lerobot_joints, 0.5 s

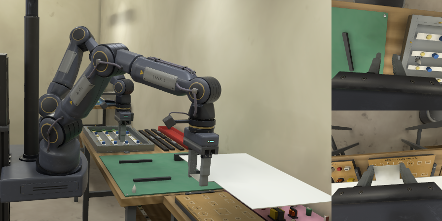R joints 45 29 -12 55 -6 80 -54, 357 -662 148, 0 0 -100, 0 100 0, 59. L joints -15 24 15 120 -31 52 51, 346 81 76, 0 1 -100, 1 100 1, 26. Torso joints 445. Base. Camera -71 -1522 465, 35 92 -15, 94 -35 6
{"right_j1.pos": 44.9, "right_j2.pos": 29.1, "right_j3.pos": -11.8, "right_j4.pos": 55.3, "right_j5.pos": -5.9, "right_j6.pos": 79.7, "right_j7.pos": -54.3, "right_grip.pos": 54, "left_j1.pos": -15.0, "left_j2.pos": 24.1, "left_j3.pos": 15.3, "left_j4.pos": 119.6, "left_j5.pos": -30.9, "left_j6.pos": 52.0, "left_j7.pos": 51.5, "left_grip.pos": 24, "t1.pos": 444.5, "forward.pos": 0.0, "left.pos": 0.0, "turn_left.pos": 0.0}

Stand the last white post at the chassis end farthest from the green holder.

{"right_j1.pos": 45.1, "right_j2.pos": 28.8, "right_j3.pos": -11.7, "right_j4.pos": 55.6, "right_j5.pos": -5.6, "right_j6.pos": 79.4, "right_j7.pos": -54.5, "right_grip.pos": 45, "left_j1.pos": -30.5, "left_j2.pos": 37.6, "left_j3.pos": 18.9, "left_j4.pos": 109.2, "left_j5.pos": -31.1, "left_j6.pos": 54.7, "left_j7.pos": 69.1, "left_grip.pos": 24, "t1.pos": 444.3, "forward.pos": 0.0, "left.pos": 0.0, "turn_left.pos": 0.0}
